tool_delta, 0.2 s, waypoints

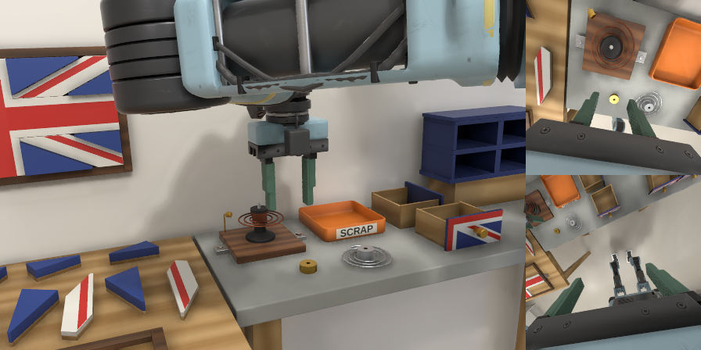R 352 -59 560, 0 100 0, 98 0 17, 110. L 33 213 676, 0 100 1, 94 0 33, 50. Camera 317, -1 25 97, 100 4 0

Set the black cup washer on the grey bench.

R500500500500500500500 L574480505500500500500
